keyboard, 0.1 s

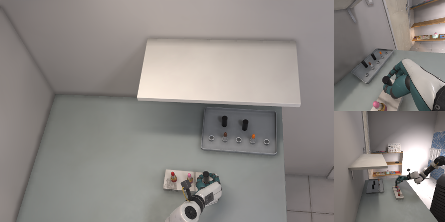R 16 1338 539, -13 60 79, 99 3 14, 9, tips 15 30 124, 16 63 125, 7 45 63, -10 43 56, -22 42 50. Base. Camera 1438, -8 85 52, 100 10 0

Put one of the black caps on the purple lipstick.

> f2 x9
